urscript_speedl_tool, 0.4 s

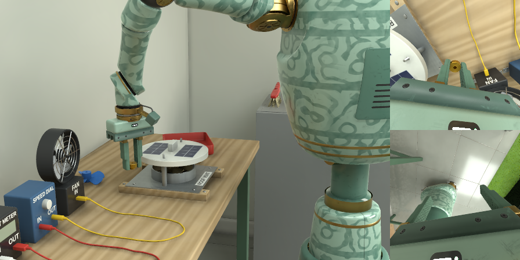R 602 554 1761, 0 100 0, 97 0 25, 110. L -166 435 1263, 1 100 0, -81 1 -59, 23. Base. Camera 545, 0 27 96, 100 1 0

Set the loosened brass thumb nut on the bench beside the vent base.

speedl(in_tool([0.000, 0.000, 0.000, 0.00, 0.00, 0.00]), a=5) # right
rq_move(0) # right
speedl(in_tool([0.003, 0.016, 0.161, -0.01, -0.01, 1.61]), a=5) # left
rq_move(255) # left
set_base([0.000, 0.000, 0.000])
